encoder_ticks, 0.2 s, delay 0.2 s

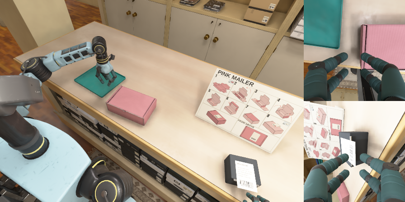R joints 116 131 -103 80 -53 69 -72, 290 -670 1005, 84 19 -51, -49 -11 -86, 20, tips 19 -18 131, 19 18 131, -19 18 131, -19 -18 131. L joints 95 32 -80 81 -88 104 -40, 530 149 1066, 0 0 -100, 0 -100 0, 23, tips 18 20 131, 19 -20 131, -19 -20 131, -19 21 131. Torso joints 693. Base. Camera 9 -379 1701, 60 28 -75, 45 -89 2
3372,3543,871,2955,1450,2833,1226,20,19,-18,131,19,18,131,-19,18,131,-19,-18,131,3133,2409,1141,2966,1052,3230,1587,23,18,20,131,19,-20,131,-19,-20,131,-19,21,131,693,0,0,2048

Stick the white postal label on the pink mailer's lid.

3379,3545,858,2951,1453,2827,1213,20,19,-18,131,19,18,131,-19,18,131,-19,-18,131,3133,2409,1141,2964,1052,3230,1586,24,18,20,131,19,-20,131,-19,-20,131,-19,20,131,693,0,0,2048
